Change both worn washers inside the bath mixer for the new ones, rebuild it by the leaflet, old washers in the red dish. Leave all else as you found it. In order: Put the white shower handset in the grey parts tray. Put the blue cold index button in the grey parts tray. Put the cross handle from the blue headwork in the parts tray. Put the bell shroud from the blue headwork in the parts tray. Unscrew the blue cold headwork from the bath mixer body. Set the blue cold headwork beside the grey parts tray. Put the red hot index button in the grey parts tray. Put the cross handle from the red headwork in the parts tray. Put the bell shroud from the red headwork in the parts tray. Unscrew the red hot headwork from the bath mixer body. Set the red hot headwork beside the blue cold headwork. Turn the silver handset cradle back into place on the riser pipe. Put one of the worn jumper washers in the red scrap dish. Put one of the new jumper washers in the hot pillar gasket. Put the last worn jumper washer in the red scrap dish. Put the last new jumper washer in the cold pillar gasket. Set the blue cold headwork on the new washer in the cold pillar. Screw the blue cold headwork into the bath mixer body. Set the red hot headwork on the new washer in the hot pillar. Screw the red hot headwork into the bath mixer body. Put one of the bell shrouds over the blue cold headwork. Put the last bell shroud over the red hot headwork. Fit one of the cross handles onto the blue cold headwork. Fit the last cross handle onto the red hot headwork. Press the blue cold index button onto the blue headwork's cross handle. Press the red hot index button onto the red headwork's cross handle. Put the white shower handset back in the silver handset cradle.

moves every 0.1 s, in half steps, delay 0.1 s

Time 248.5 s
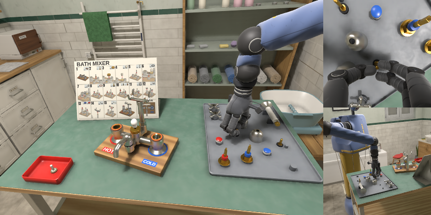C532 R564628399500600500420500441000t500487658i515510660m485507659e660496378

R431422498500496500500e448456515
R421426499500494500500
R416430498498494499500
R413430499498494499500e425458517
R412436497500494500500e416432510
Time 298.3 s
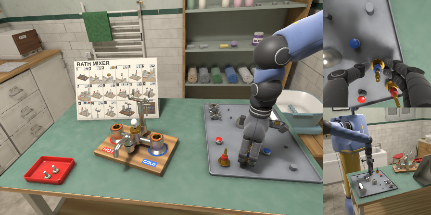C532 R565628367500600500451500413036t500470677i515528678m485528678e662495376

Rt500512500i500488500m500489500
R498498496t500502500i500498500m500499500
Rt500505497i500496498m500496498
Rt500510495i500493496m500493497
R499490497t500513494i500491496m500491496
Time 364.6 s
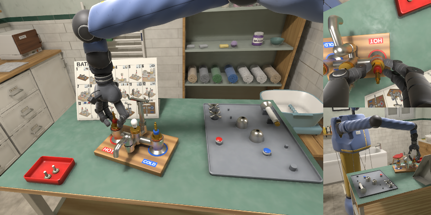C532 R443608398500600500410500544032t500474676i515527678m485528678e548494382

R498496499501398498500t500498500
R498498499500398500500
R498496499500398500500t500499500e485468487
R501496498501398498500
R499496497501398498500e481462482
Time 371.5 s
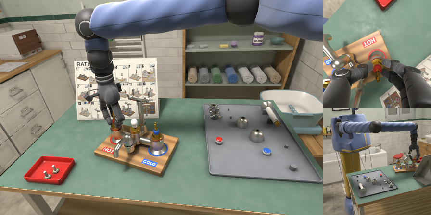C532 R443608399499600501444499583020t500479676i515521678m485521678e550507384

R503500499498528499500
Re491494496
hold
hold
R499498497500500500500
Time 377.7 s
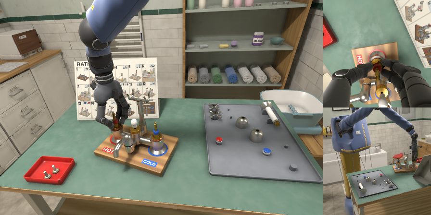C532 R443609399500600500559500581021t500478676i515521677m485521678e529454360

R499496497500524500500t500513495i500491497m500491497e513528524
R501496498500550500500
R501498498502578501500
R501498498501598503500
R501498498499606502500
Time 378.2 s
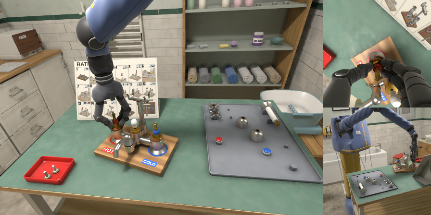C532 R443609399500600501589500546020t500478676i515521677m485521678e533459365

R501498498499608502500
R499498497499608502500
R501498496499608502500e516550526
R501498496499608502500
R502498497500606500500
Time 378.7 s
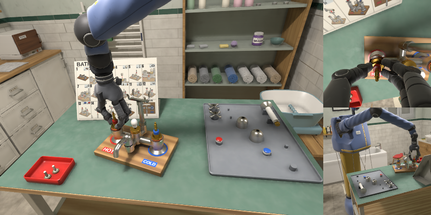C532 R443608399500600500586500448020t500478676i515520677m485520677e540471374

R502500497500604500500
R501500496502602501500e510546517
R502500497502602501500
R502500497500602500500
R502500497499602502500e508544513
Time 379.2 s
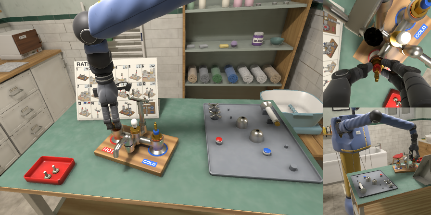C532 R443608399500600500504500400020t500478676i515520677m485520678e545483379

R502500497502602501500
R502500497503600499500
R501500496500598500500
R501500496500598500500e501538506
R501500496501598498500
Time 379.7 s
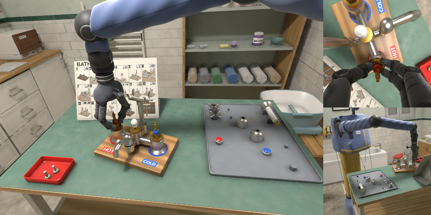C532 R443608399499600500421499439020t500479676i515521677m485521678e548494382

R501500496501598498500
R501500496500598500500e496532502
R501500496500596500500
R501500496501596498500
R499500497501596498500
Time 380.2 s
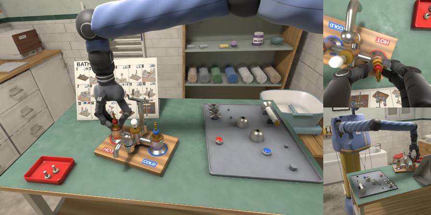C532 R443608399499600500404499526020t500480676i515522678m485522678e550502384

R499502497500596500500e488524496
R499500497500592500500
R499500497498574499500e485494494
R500500500498554499500e481468492
R501500498501530498500
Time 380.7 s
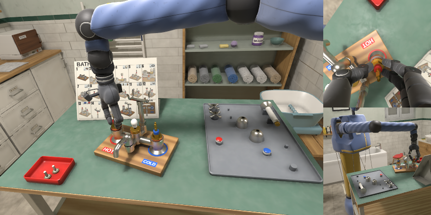C532 R443608398499600500448500585020t500480676i515522678m485522678e550506384

R501500498
hold
hold
R499498497500500500500
hold
hold
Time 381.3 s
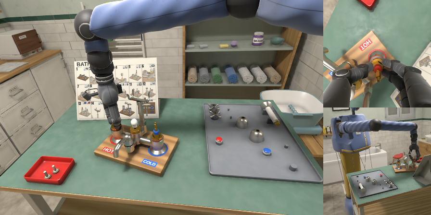C532 R443609398499600501460499592020t500480676i515522678m485522678e550503384

hold
R501498498500500500500t500508497i500494498m500494498
R503500499498502499500t500502500i500498500m500498500e491492496
R503500499499500497500t500499500i500501500m500501500e486480493
R501500498501492498500t500497500i500503500m500503500e487484494
R498500499500472500500t500496500i500504500m500504500e492500497
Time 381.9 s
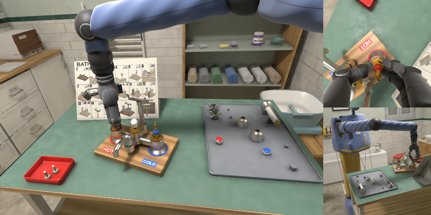C532 R444609398500600500461500592021t500479676i515522678m485522678e549500383

R498498499500452500500t500496500i500504500m500505500
R498498496501428498500
R498496496501410498500t500498500i500501500
R498496496501402498500t500498500e488472492
R498496496500400500500
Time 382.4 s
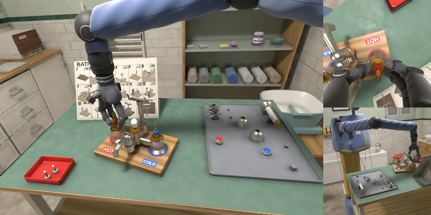C532 R444609399500600501420500560030t500474676i515527678m485527678e548496383

R498496499500400500500t500498500i500501500e485468490
R499498497499400497500
R498496496501398498500
R498498496500398500500e486470488
R501496498500398500500
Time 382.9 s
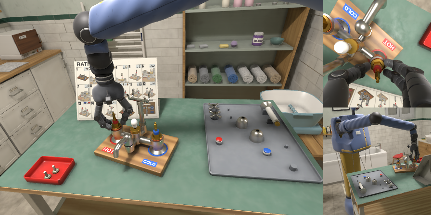C532 R443609398500600500405500469033t500471676i515527678m485527678e546487380

R499496497501398498500
R498496499501398498500e478462480
R498496496501396498500
R499496497500394500500
R499496497500394500500e479464478
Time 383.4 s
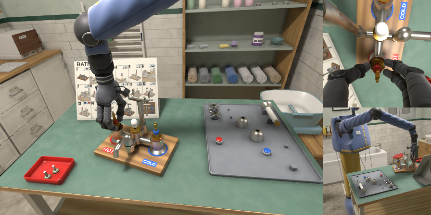C532 R444609399500600501472501404034t500471676i515527678m485527678e542475375

R498496499501394498500
R498496499501394498500
R498498496500394500500
R499496497500394500500e472466471
R499496497501394498500
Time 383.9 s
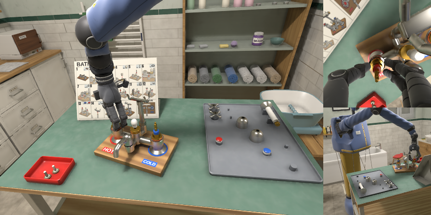C532 R443609399500600500567500426034t500471676i515527678m485527678e536464369

R499496497501394498500
R499496497500396500500
R499496497500402500500
R499498497500406500500e479490481
R499496497500408500500e490500493
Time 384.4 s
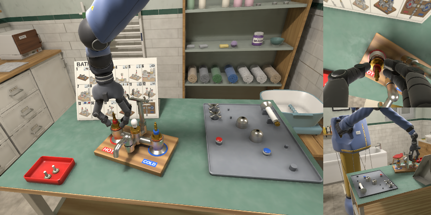C532 R444609399501600500599499515034t500471676i515527678m485527678e528454359

R499496497500410500500e498508503
R499498497500424500500e505516511
R498498499501444498500e507524517
R498498499501470498500
R499498497500490500500
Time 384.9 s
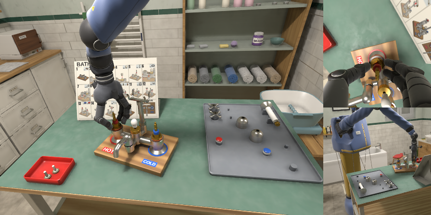C532 R444609399500600500562500578034t500471676i515527678m485527678e529455359

hold
hold
R499496497t500501500i500498500m500498500
Rt500509500i500490500m500489500
Rt500511500i500489500m500488500
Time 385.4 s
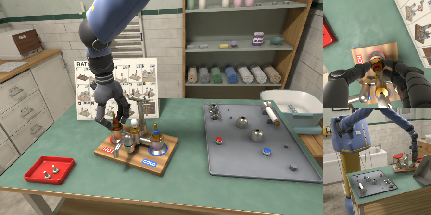C532 R444609399500600500559500581032t500472676i515526678m485526678e529455360

Rt500507501i500494500m500498500
Rt500501499i500500499m500500499
Rt500506496i500496497m500496497
Rt500510494i500492496m500491496
R499498497500516500500t500511496e509524518
R499498497502536501500t500512496i500491497m500491497
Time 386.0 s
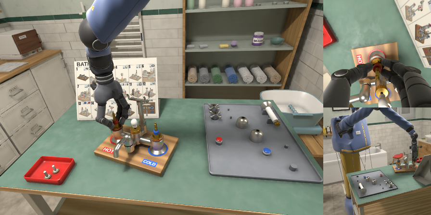C532 R444609399500600500559500581021t500477676i515521677m485520677e529455360

R501498498501564503500
R499498497499590502500
R501498498499604502500
R499498497499608502500
R499500497499608502500
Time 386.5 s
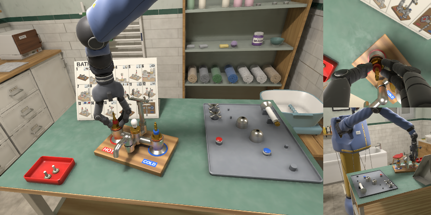C532 R444609399500600501593500537020t500477676i515520677m485520677e536463368

R501500498499608502500e513550526
R501500498500608500500
R501500498500606500500
R501500498501604503500
R502500497501604503500
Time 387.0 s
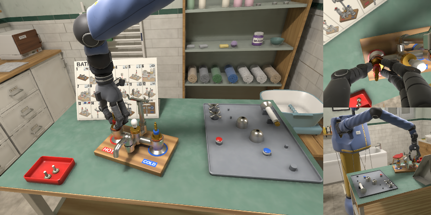C532 R443609399501600500580500440020t500477676i515520677m485520677e542475375

R502500497500604500500e509546516
R501500498500602500500
R502500497500602500500
R504500498502602501500e505542511
R504500498502600501500
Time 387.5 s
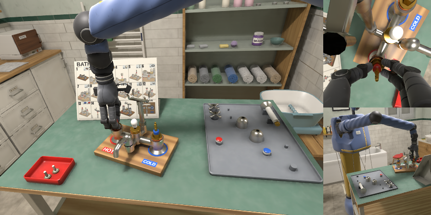C532 R443609399500600500485500401020t500477676i515520677m485520677e546487380

R502502497501598498500
R502502497501598498500
R501502496500598500500e495536504
R502502497500598500500
R502502497501598498500
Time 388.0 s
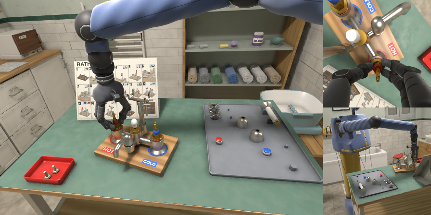C532 R443609399499600500411499454020t500479676i515521677m485521678e549496383

R501502496501598498500
R501502496501596498500e493532500
R501502496501596498500
R502502497500596500500
R501502498498594499500e489524498
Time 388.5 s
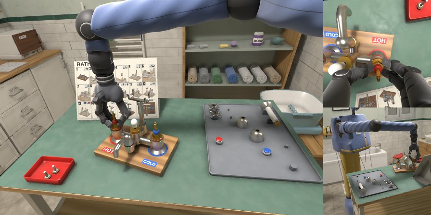C532 R443609399499600500406499535020t500479675i515522678m485522678e550504384

R501502498498584499500e487504494
R499502497501566498500e487480494
R501500498501542498500e486472493
R501500498498518499500
hold
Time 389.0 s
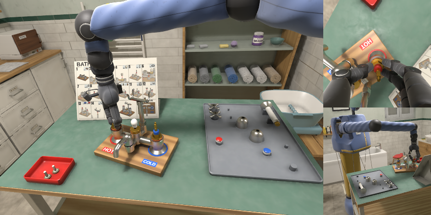C532 R443609398500600501458499591020t500480675i515522678m485521678e549503384

hold
R499498497500500500500
hold
hold
hold
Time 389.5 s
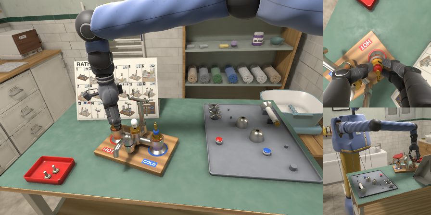C532 R443609398499600500460500592020t500480675i515522678m485521678e550503384

R499498497500500500500
hold
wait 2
R499498497501500498500t500507498i500492498m500492498
R501498498t500502499i500497499m500497499e489488495
Rt500499500i500501500m500501500e487480494
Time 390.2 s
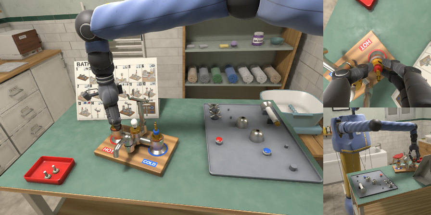C532 R443609398500600501462499592020t500479675i515522678m485521678e550503384

R501500498498492499500t500498500i500503500m500503500
R501500498498472499500t500497500i500504500m500504500
R498498499501450498500t500496500i500504500m500505500
R497498498501428498500i500504500m500503500
R498498496500412500500t500499500i500502500
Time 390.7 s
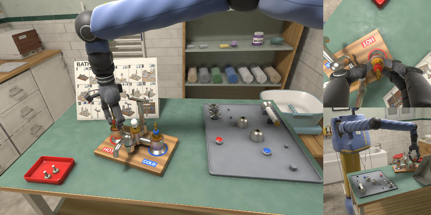C532 R444609399500600500438500579028t500475675i515526678m485526678e549498383

R498496496500402500500t500499500m500501500
R499496497501400498500t500498501m500501500e485468490
R498496496501400498500t500497501
R498496496500398500500
R499496497500398500500e486468488
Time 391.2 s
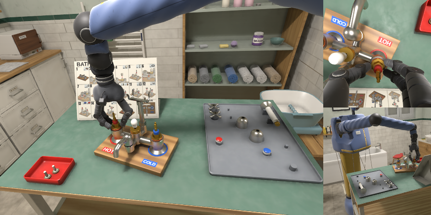C532 R444609398500600500400500498033t500472676i515527678m485527678e547490381

R498496499501398498500
R498496499501400498500
R499496497500400500500e481466485
R499496497500398500500
R499496497501396498500
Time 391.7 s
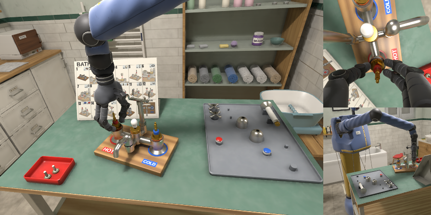C532 R444609399500600500445500416033t500471676i515527678m485527678e544480377

R499498497501394498500e474466477
R497496498500392500500
R498496496500394500500
R499496497501394498500e472462471
R499496497501394498500
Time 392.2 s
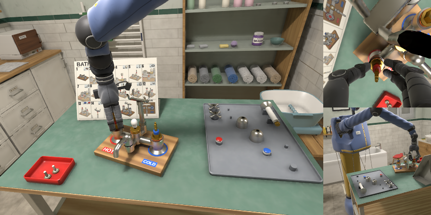C532 R444609399500600500541500409033t500471676i515527678m485527678e539469372

R499496497500394500500
R499496497500394500500e471468468
R498496499500394500500
R498496496501396498500
R499496497503402499500
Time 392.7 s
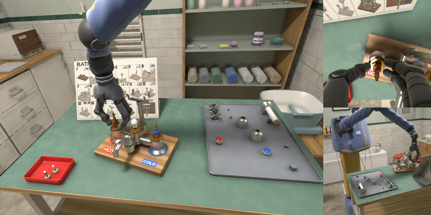C532 R444609399500600500599500487033t500471676i515527678m485527678e531457362

R499498497500406500500e486494488
R499496497500408500500e498508503
R500498500500410500500e500512507
R501498498500424500500e503514509
R499498497500444500500e509520516
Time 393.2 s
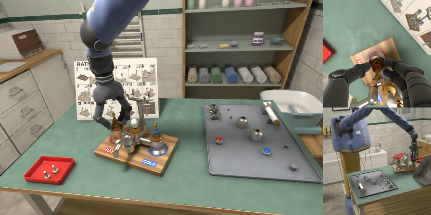C532 R444609399500600500574500568033t500471676i515527678m485527678e527454358

R498498496501468498500e505520513
hold
hold
hold
Rt500502500i500498500m500497500
Rt500510500i500490500m500489500
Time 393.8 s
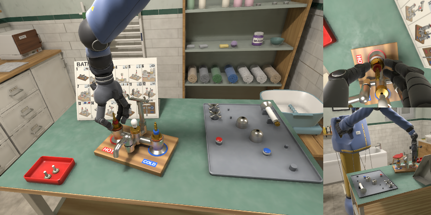C532 R443609399500600500559499581033t500471676i515527678m485527678e529455360

Rt500511500i500489500m500488500
Rt500502500i500499500m500498500
R499498497500500500500t500506497i500497498m500496497
Rt500515493i500491496m500490495
R501498498500502500500t500521490i500485494m500484493
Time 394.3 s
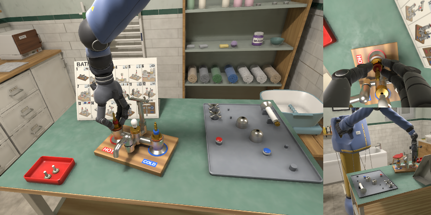C532 R443609399500600500559500581021t500478676i515521677m485521678e529455360

R499498497500516500500t500519492e511524520
R499498497500534500500t500520492i500484495m500483494e528548541
R499498497499564502500e544572560
R501498498499592502500t500520491i500484494
R501498498499606502500
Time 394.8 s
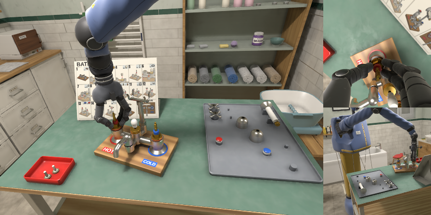C532 R443609399500600501584499555019t500479676i515520678m485520678e535463367

R499500497499610502500
R499500497498608503500
R502500497499604504500
R502500497501604503500
R499500497499604502500
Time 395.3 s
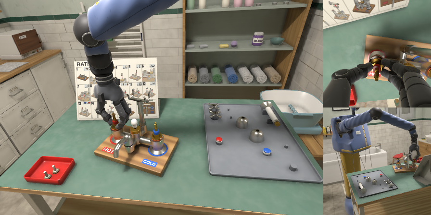C532 R443609399500600500591500458020t500478676i515520677m485519678e542476376

R499500497501602503500
R502500497502602501500e510544514
R502500497502604501500
R502500497502604501500
R502500497502602501500e506540509
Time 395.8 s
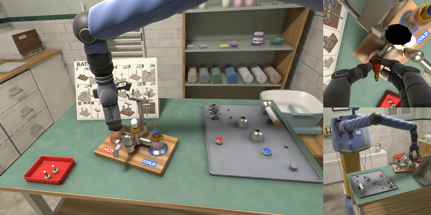C532 R443609399500600500516500401020t500478676i515520677m485520678e546488380

R502500497502600501500
R502500497502596501500e499528504
R502500497503584499500e491496496
R502500497503574499500e484468489
R501500496501564498500e484474489
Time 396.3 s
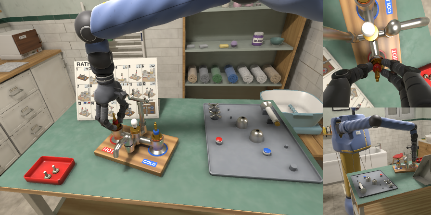C532 R443609399499600499440499420019t500478676i515520677m485520678e548493382

R501500496501554498500e482484490
R501500496501544498500e488486492
R501500496501538498500
R501500496501536498500
R501500496502534497500
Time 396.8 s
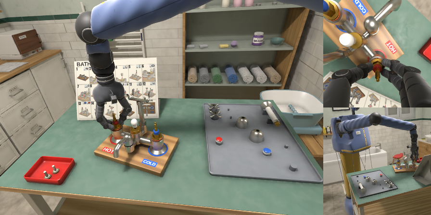C532 R443609399499600499407499462019t500479676i515521678m485520678e547488381

R501500496502534497500e486506495
R501500496501536498500e487494494
R501500496501536498500e486492493
R501500496499534497500
R501500496499534497500
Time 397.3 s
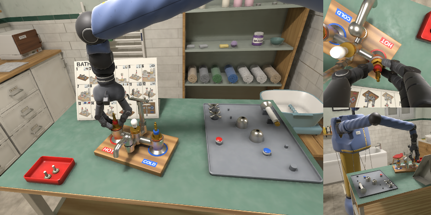C532 R443609399499600500400499496019t500479675i515521678m485521678e548488381

R501500496501536498500e485510497
R501500496502536497500e480494491
R501500496499534497500e478490490
R499500497499534497500
R499500497499530497500
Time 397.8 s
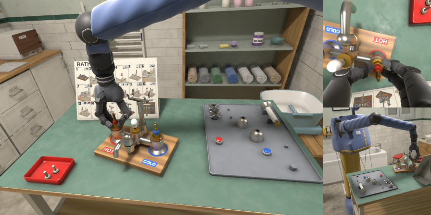C532 R443609399499600500404499529019t500479675i515521678m485521678e547488381

R499500497499518497500
hold
hold
R499498497500500500500
hold
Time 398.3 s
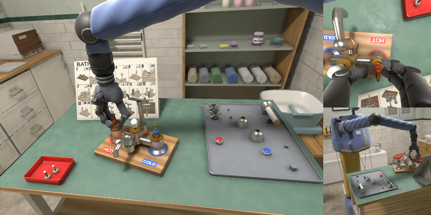C532 R443609399499600501409499540019t500479675i515521678m485520678e547489381

hold
hold
R499498497500500500500
hold
hold
hold
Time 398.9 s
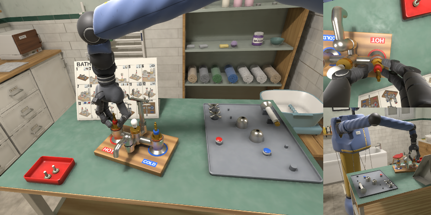C532 R443609399497600501409497541019t500479675i515521678m485521678e549489382

R499498497499502497500t500517493i500486495m500485494
R499498497499502494500t500507498i500494498m500494498
R499498497499498494500t500499500i500501500m500501500
R499498497499492497500t500498500i500502500m500502500
R499500497499476497500t500497500i500503500m500503500
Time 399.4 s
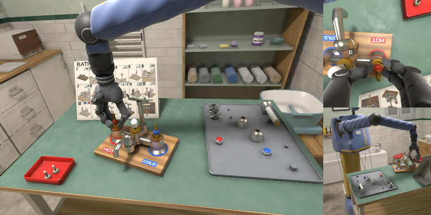C532 R443609399499600500408499540021t500478676i515522678m485521678e547489381

R499498497501456498500t500496500i500504500m500505500
R498496496501430498500i500504500e484478489
R499496497501408498500m500505500
R498496496501400498500t500498500m500503500e481468485
R499496497500400500500t500498501
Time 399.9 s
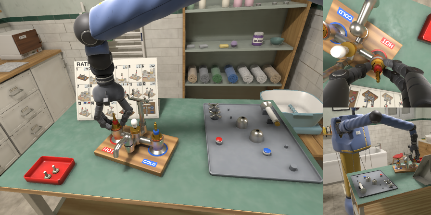C532 R444610399500600500402500480031t500474676i515527678m485527678e545484379

R498496499500400500500t500498501e479462481
R498496499501400498500
R498496496501398498500t500499500
R498496496501398498500m500499500
R501496498500400500500e475464476
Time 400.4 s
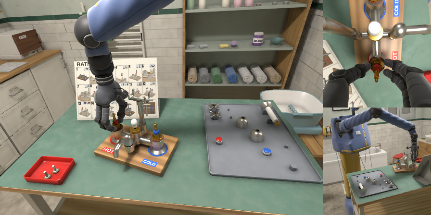C532 R443610398500600500460501408034t500471677i515527678m485528678e541473374

R499496497500400500500
R499496497501400498500
R499498497501400498500
R497496498500400500500e470470470
R499496497500400500500
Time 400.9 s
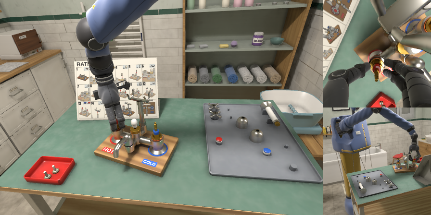C532 R444610399500600500552500414034t500471676i515527678m485527678e534462367

R499494497500398500500
R499496497501400498500
R499498497501402498500e478490480
R499498497500404500500e492502494
R500498500500404500500e499510504
